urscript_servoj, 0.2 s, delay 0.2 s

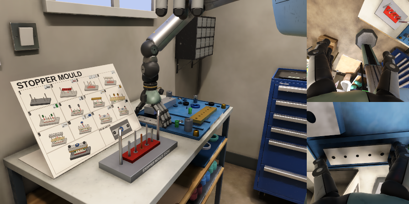R joints 78 41 -122 81 -50 -3 -26, 515 -315 16, -1 0 -100, -92 39 1, 126, tips 0 -88 137, 23 86 139, 0 86 139, -23 86 139. L joints 151 50 -125 136 -74 36 -101, 372 240 446, 0 0 -100, 0 -100 0, 126, tips 0 76 145, 23 -74 147, 0 -74 147, -23 -74 147. Torso joints 928. Base. Camera 355 640 418, 15 -94 -31, -99 -15 1
servoj([1.3691, 0.7148, -2.1295, 1.4111, -0.8662, -0.0452, -0.4512]) # right
rq_move(0) # right
set_thumb([0.000, -0.088, 0.137]) # right
set_index([0.023, 0.086, 0.139]) # right
set_middle([0.000, 0.086, 0.139]) # right
set_ring([-0.023, 0.086, 0.139]) # right
servoj([2.6337, 0.8674, -2.1862, 2.3739, -1.2916, 0.6201, -1.7548]) # left
rq_move(0) # left
set_thumb([0.000, 0.076, 0.145]) # left
set_index([0.023, -0.074, 0.147]) # left
set_middle([0.000, -0.074, 0.147]) # left
set_ring([-0.023, -0.074, 0.147]) # left
set_torso([0.928])
set_base([0.000, 0.000, 0.0000])

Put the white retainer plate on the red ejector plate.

servoj([1.3676, 0.7127, -2.1298, 1.4063, -0.8656, -0.0427, -0.4533]) # right
set_thumb([0.000, -0.083, 0.141]) # right
set_index([0.023, 0.076, 0.145]) # right
set_middle([0.000, 0.076, 0.145]) # right
set_ring([-0.023, 0.076, 0.145]) # right
servoj([2.6323, 0.8651, -2.1864, 2.3709, -1.2912, 0.6203, -1.7559]) # left
set_base([0.000, 0.000, 0.0005])
